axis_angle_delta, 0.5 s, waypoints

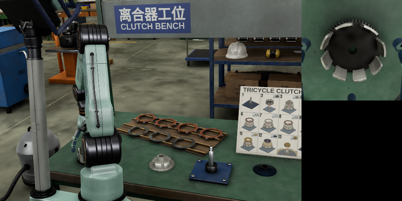R 258 231 69, 0 -1 -100, 18 98 -1, 142, tips 0 -82 147, 71 41 147, -71 41 147. Base. Camera -947 -559 772, 87 35 -34, 35 -93 -7

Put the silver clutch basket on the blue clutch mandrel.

position: 0.0 0.5 -0.2; rotation: 0.93 0.24 -0.29 0.1; thumb: 0.0 0.0 0.0
base: 0.0 0.0 0.0
